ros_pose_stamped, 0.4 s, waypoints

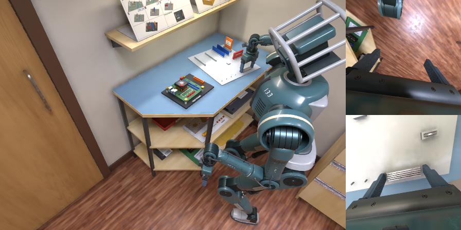R 188 -549 824, 0 0 -100, -63 -77 0, 92. L 290 229 670, 0 0 -100, 0 100 0, 110. Base. Camera 274 792 1697, 22 -65 -73, -95 -31 -2
right_pose: {position: {x: 0.1878, y: -0.5489, z: 0.8244}, orientation: {x: 0.941, y: -0.337, z: -0.001, w: 0.000}}
right_gripper: {position: 0.0919}
left_pose: {position: {x: 0.2901, y: 0.2292, z: 0.6695}, orientation: {x: 0.000, y: -1.000, z: 0.000, w: 0.000}}
left_gripper: {position: 0.1100}
base: {forward: 0.0000, left: 0.0000, turn_left: 0.000}

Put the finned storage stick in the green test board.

right_pose: {position: {x: 0.1878, y: -0.5490, z: 0.8245}, orientation: {x: 0.941, y: -0.337, z: -0.001, w: 0.000}}
right_gripper: {position: 0.0709}
